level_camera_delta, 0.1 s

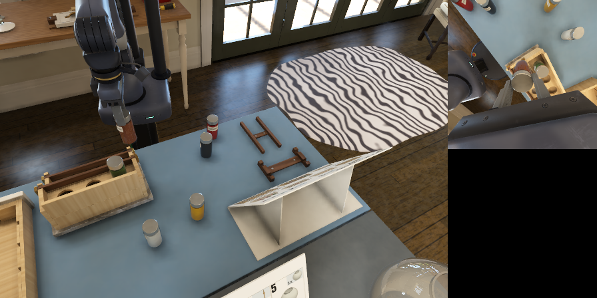R -250 520 562, 1 100 0, 20 -1 -98, 42. Base. Camera 820, 4 75 66, 100 -5 0

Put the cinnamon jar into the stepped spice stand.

R471479469500545500490 B500500500
